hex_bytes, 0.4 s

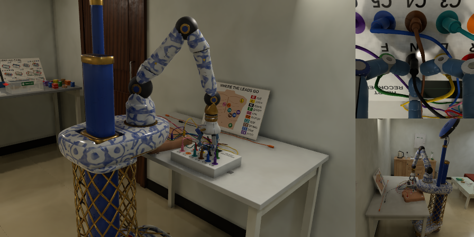R 165 545 1358, 1 100 -1, -26 1 96, 16, tips 0 -16 131, 15 8 130, -13 8 130. Base. Camera 614, 1 28 96, 100 -3 0

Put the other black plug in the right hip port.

7E08AA502881816AB4D6880080B8067EB7F8808809804808800800800
